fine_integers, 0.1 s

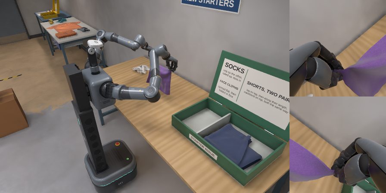R 588 -221 338, -1 1 -100, 100 3 -1, 0, tips 14 45 121, 24 52 124, 6 58 125, -13 49 121. L 573 17 345, 1 0 -100, -100 5 -1, 0, tips 16 -44 122, 24 -58 125, 6 -57 125, -13 -49 121. Base. Camera -310 -1376 1076, 40 72 -56, 85 -52 -6
58768,-22148,33830,-21844,-22416,55,0,1441,4513,12104,2391,5165,12368,560,5802,12516,-1275,4913,12114,57315,1703,34467,-21626,22724,-114,0,1581,-4364,12169,2448,-5818,12546,560,-5700,12495,-1276,-4928,12120,0,0,0

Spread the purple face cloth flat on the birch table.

61091,-23085,33411,-21867,-22410,75,0,2274,7743,10158,2194,3097,11264,560,4370,11791,-1287,4952,12116,59704,1211,33950,-21922,22439,-111,0,2253,-7808,10091,2250,-3134,11232,560,-4431,11870,-1285,-4921,12121,-1,-1,-3
